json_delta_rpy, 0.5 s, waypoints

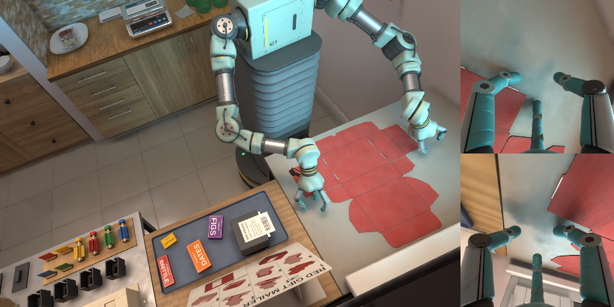R 632 -175 812, 46 -7 -88, 23 97 4, 61, tips 0 -39 146, 33 19 147, -33 19 147. L 619 378 807, 24 47 -85, 39 75 53, 62, tips 0 39 147, 34 -19 147, -34 -19 147. Base. Camera 934 -501 1802, -56 12 -82, 41 90 -16

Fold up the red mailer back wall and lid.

{"right": {"position": {"x": -18.8, "y": 0.8, "z": -15.2}, "rotation": {"roll": 0.0, "pitch": -0.1, "yaw": 0.0}, "grip": 0.44, "thumb": {"thumb_x": 0.0, "thumb_y": -0.1, "thumb_z": 0.0}, "index": {"index_x": 2.2, "index_y": 0.9, "index_z": 0.4}, "middle": {"middle_x": -0.2, "middle_y": 0.1, "middle_z": 0.1}}, "left": {"position": {"x": -19.2, "y": -15.7, "z": -14.9}, "rotation": {"roll": 0.1, "pitch": -0.2, "yaw": -0.2}, "grip": 0.44, "thumb": {"thumb_x": 0.0, "thumb_y": 0.2, "thumb_z": -0.6}, "index": {"index_x": 1.3, "index_y": -1.0, "index_z": 0.7}, "middle": {"middle_x": -1.2, "middle_y": 0.9, "middle_z": 0.0}}, "base": {"forward": 0.2, "left": 0.2, "turn_left": 0.0}}
